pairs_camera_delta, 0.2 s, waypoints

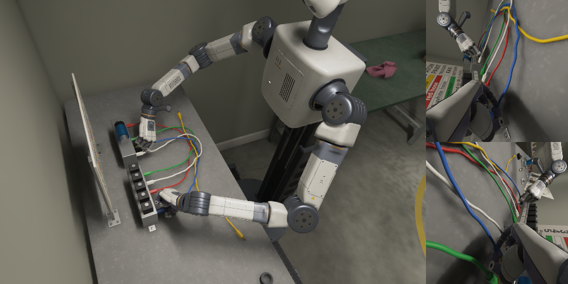R -315 22 1243, -61 64 46, 46 77 -45, 3, tips 19 34 106, 19 57 108, 6 45 62, -10 43 56, -22 42 51. L -187 254 1065, -57 68 46, 41 72 -56, 0, tips 18 -37 105, 19 -54 107, 7 -45 62, -10 -42 56, -22 -42 50. Base. Camera 1026, 9 -64 -76

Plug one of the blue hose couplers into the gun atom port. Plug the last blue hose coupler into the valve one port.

R: position x=-6 y=+1 z=-2 rotation rx=+0.0 ry=+0.1 rz=+0.0 grip=-3 thumb thumb_x=+0 thumb_y=+13 thumb_z=-6 index index_x=+2 index_y=-12 index_z=-6 middle middle_x=+0 middle_y=+0 middle_z=+1 ring ring_x=+0 ring_y=+0 ring_z=+0 little little_x=+0 little_y=+0 little_z=+0 | L: position x=-3 y=+0 z=-2 rotation rx=+0.0 ry=-0.3 rz=+0.0 thumb thumb_x=+2 thumb_y=-18 thumb_z=-10 index index_x=+4 index_y=+16 index_z=-11 middle middle_x=+0 middle_y=+1 middle_z=+1 ring ring_x=-1 ring_y=+0 ring_z=+0 little little_x=+0 little_y=+0 little_z=+0 | base forward=+0 left=+0 turn_left=+0.0
